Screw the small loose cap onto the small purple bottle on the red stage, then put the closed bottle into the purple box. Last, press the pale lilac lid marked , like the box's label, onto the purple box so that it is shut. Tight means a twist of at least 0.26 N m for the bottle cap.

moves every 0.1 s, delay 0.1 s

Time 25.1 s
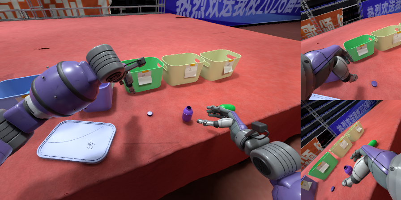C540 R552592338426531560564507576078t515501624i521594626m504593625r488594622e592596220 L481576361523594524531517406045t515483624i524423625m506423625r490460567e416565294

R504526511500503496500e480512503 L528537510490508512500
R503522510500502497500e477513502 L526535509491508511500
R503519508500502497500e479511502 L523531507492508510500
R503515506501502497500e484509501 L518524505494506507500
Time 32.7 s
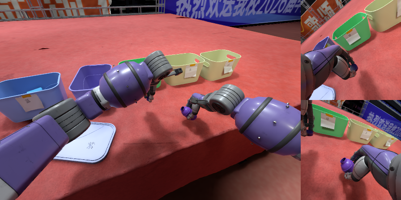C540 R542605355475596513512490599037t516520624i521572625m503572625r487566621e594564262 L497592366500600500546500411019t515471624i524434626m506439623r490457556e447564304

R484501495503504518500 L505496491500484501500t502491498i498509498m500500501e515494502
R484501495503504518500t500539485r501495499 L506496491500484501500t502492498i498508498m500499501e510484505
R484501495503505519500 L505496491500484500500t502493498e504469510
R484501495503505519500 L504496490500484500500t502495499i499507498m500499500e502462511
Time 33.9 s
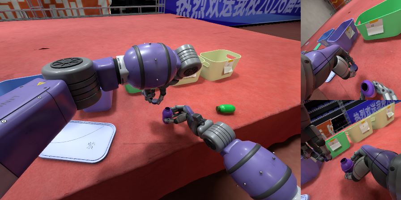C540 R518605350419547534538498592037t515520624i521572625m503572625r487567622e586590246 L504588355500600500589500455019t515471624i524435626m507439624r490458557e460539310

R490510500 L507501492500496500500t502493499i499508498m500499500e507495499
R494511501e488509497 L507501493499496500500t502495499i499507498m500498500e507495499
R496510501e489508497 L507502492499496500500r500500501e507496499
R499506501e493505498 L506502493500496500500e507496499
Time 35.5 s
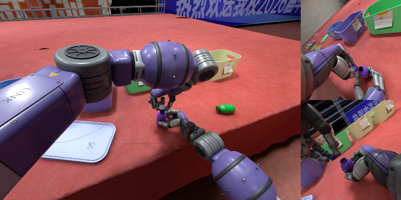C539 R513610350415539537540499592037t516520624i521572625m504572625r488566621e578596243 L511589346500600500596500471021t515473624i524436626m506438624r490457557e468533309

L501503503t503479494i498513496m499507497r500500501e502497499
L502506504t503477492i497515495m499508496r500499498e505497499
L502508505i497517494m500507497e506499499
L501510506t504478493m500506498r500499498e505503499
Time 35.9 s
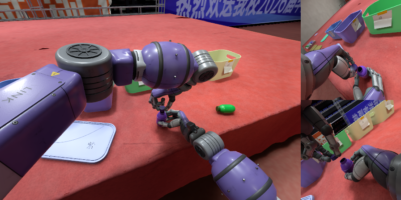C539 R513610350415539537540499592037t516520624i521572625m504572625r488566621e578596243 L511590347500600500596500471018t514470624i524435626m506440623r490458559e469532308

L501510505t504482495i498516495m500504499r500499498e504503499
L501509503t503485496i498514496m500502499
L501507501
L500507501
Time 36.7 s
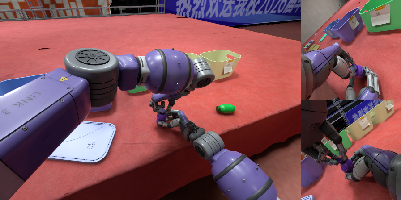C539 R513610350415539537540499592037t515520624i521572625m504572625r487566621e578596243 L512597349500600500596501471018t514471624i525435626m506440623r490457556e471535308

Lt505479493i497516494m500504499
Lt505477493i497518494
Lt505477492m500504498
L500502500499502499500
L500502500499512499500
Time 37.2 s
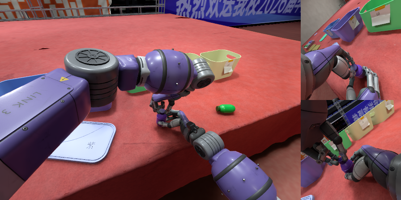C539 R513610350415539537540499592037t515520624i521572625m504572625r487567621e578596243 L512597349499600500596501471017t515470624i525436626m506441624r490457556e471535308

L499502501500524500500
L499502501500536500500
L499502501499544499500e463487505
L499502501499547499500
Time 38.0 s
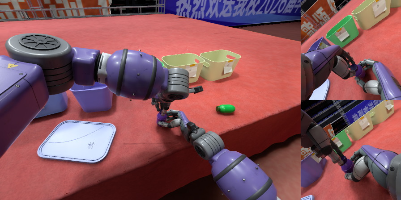C539 R513610350415539537540499592037t515520624i521572625m504572625r487566621e579596243 L511597350500600501525501403017t515470624i525435626m506441623r490457556e446528310

L500503501499548500500t505479493i497518494m500503499
L501503501499549500500
R500505500 L501503501499547499500e478497494
L501503501499541499500i497520493
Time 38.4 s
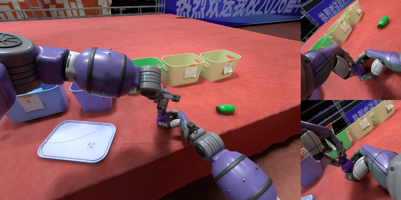C539 R513610350415539537540499592037t515520624i521572625m504572625r487567621e579596243 L511597351499600501456500410017t516470624i524434626m506441623r490457556e431528307

L501503501499536500500
L501503501499534500500
L501502500499533499500
L501502500500533499500e502533502
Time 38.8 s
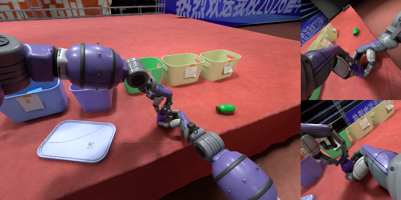C539 R513610350415539537540499592037t514520624i521572625m504572625r487567621e579596243 L511597351499600500414500448017t516470624i524435626m506441623r490457556e427528306

L501503500500535500500e508540502
L501503500499540501500
Rm501488497r501494498 L501503499499546501500
L502503499499548500500
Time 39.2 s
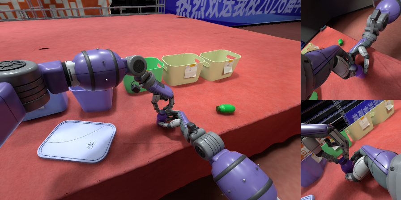C539 R513610350415539537540499592037t514520624i521571625m504572625r487567621e579596243 L512597351500600501400500499017t515470624i524435626m506441623r490457556e432541307

L502502498499546500500
L501502498499537500500
L501502498499525501500
L500502499500513501500
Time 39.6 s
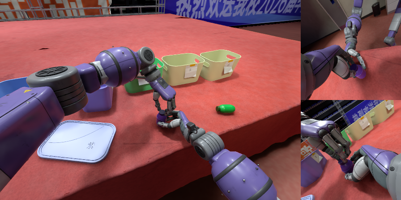C539 R513610350415539537540499592037t514519624i521571625m505572625r488566621e578596243 L513597351501600500418500558017t515470624i524435626m506441623r490457556e452544310

hold
Rt502540486i499479494r500495499
Li497520493m500502500
Lt503486496i498513496m500501500
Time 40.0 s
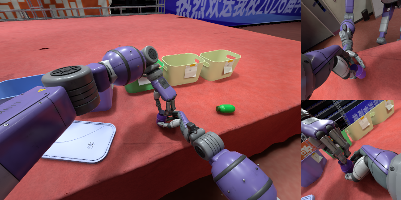C539 R513610350415539537540499592037t514519624i521571625m505572625r488566621e579596243 L513597351501600501426500567017t515470624i524435626m506441623r490457556e457544309

L500501500t501497499i499503499
L500500499t500501500i499499500m500499500
L499500497t501501500i500498500m500498500
L498500497499497500500t501501500i500497500m500497500
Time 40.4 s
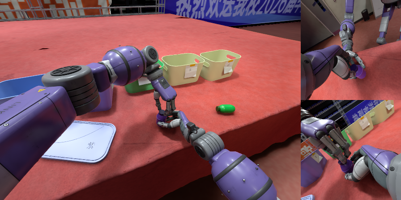C539 R513610350415539537539499592037t514519624i521571625m505572625r487566621e578596243 L513597350500600501425500567020t514472624i524435626m506441624r490457556e457544309

L499501498499486500500t501501500i500497500m500497500e474499500
L499501499500472500500t502504500i500495500m500493501r500501502
L499501500500461500500i500497500m501491501r500502506
L500501500499454500500r500503507e450495493
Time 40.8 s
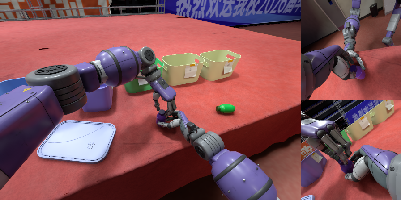C540 R513610350415539537539499592037t514519624i521571625m505571625r487566621e578596243 L512597350500600501414499550026t514475625i524431626m506437624r490457556e447543309

L500500501499453499500t501500500i500501500m501497501r500502507
L500499501500454499500t500499500r500501505
L500500500500458499500e478479495
L501500500500461499500i500500499
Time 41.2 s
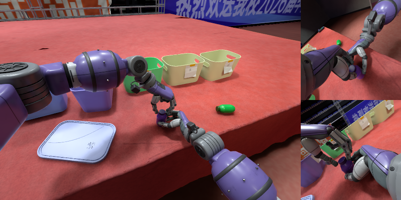C539 R513610350415539537540499592037t515519624i521571625m505572625r487566621e579596243 L512598350499600500401499485032t515477625i524430626m507430625r490460564e429540307

L501500500500463499500e493492498
L500500500500462500500e498510499
Rt503540485 L499501501500459500500
L500500502500455500500
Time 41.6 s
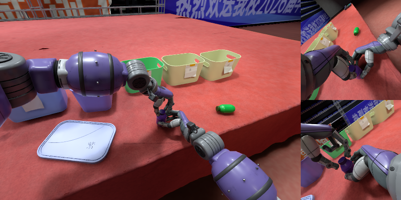C540 R513610350415539537540499592037t515519624i521571625m505572625r487566621e579596243 L512598349499600500425499434031t515476625i524430625m507430625r490460566e426536306

L501501502500452500500
L500500502501451500500
L499500501501451500500e538502508
L499501500500450501500
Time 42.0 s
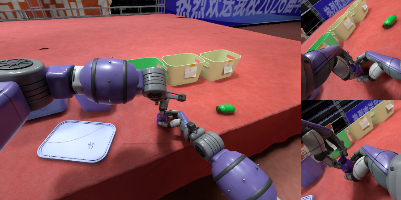C540 R513610350415539537540499592037t516519624i521571625m505572625r487566621e578596243 L512598350500600500484500401031t515476625i524430625m507430625r490460566e434540308

L500501500499450501500e546501504
L500501500499450501500
L499501500500450501500e547500499
L499502499499451501500e546495497
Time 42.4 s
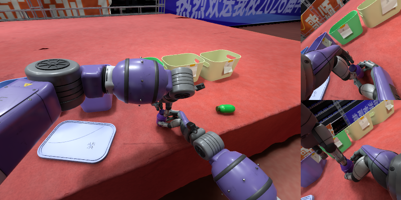C539 R513610350415539537540499592037t516519624i521571625m505572625r487566621e578596243 L512598350501600500554500416031t515476625i524430625m507430625r490460566e452541310

L500500500500452501500t500497500i500501500m500503500e546491494
L500500500500460501500t500495500i500504500m500505500
L500500500500470500500t500495500m500506500e526500493
L500501499500483500500t500499500i500504501m500506500
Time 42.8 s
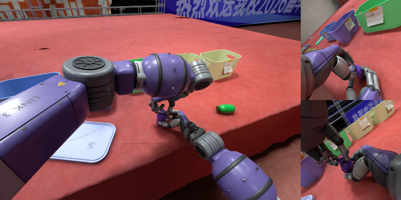C540 R513610350415539537540499592037t516520624i521572625m505572625r487566621e578596243 L512598350500600500595500468028t515475625i524431625m507433626r490460566e470539308

Li500504501m500506500
Li500499500m500506500
L500501501t501485496i499506498m499505497
Lt503470489i498512495m499510494r500500497
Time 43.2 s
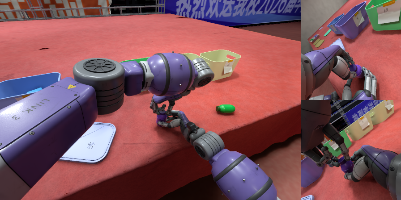C539 R513610350415539537540499592037t516520624i521572625m505572625r487566621e579596243 L512598349500600500599500483023t515475625i524435626m507439626r490460566e474539307

Rt500539486i499478493r501495499 Lt504466487i498515495m499512493
Lt503473490i498513496m499511495r500500497
Li497514495r500500497
Lt505469487i497517494m500513494
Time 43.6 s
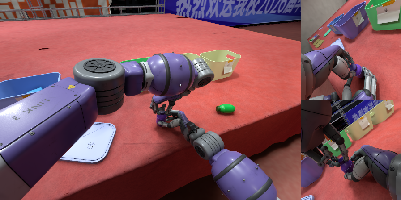C540 R513610350415539537540499592037t516520624i521572625m505572625r488566621e578596243 L512598349500600500599500483018t514470624i525435625m506440624r490460563e474539307

Lm500513494r500500497
L500500501500506500500r500499497
L500500501500517500500t506466485i496519493m499514493
L500501501500531500500t505469487i496518494m500512494r500499497
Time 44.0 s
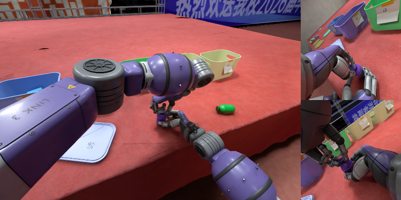C540 R513610350415539537540500592037t516520624i521572625m505572625r488566621e578596243 L512598350500600500598500480017t514470624i525435625m506440624r490460559e474539307

L499501501500542500500t506466485i496520493m500514494r500499498
L500501501500549500500t506464483i497521492m500514493e459487507
L500501501499552500500r500499499
L501501501499552500500r500499499e454488501
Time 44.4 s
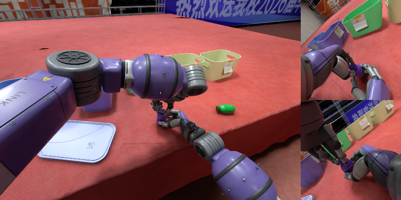C539 R513610350415539537540500592037t517520624i521572625m505572625r488566621e579596243 L512598350500600501570501429017t514470624i523435625m506441624r490458557e459535310

L501501501499553499500t506465484
L501501500499553499500e453492495
L501501500499552499500
L501502500500551500500
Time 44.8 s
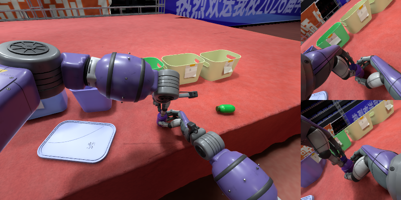C539 R513610350415539537540500592037t516520624i521572625m505572625r488566622e579596243 L512599350500600500499500400017t514469624i524435625m505441624r490457556e440531309

L501502499500549499500e472498493
L501502499499545499500e484490495
L502502499499541500500
L502501500500536500500
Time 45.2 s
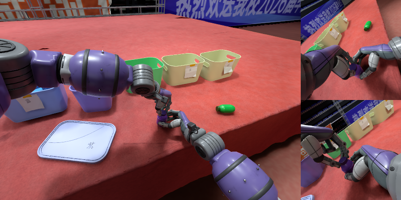C539 R513610350415539537540499592037t515519624i521571625m505572625r488566622e579596243 L512599350499600500433499425017t514469624i524434625m505441624r490457556e428529307

L501502500500534499500
L501502500499535499500
L501501499499536500500
L502501498499532500500
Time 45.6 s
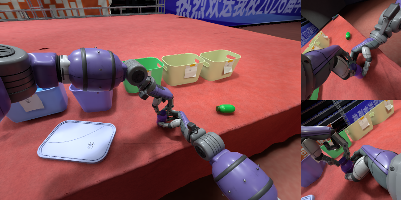C539 R513610350415539537540499592037t515519624i521571625m505571625r488566622e579596243 L512599350500600501405500469017t514469624i524435625m505441624r490457556e428534307

L502501497499528499500
L501501498499525500500
L501501498499524500500e522506505
L501501498499525500500
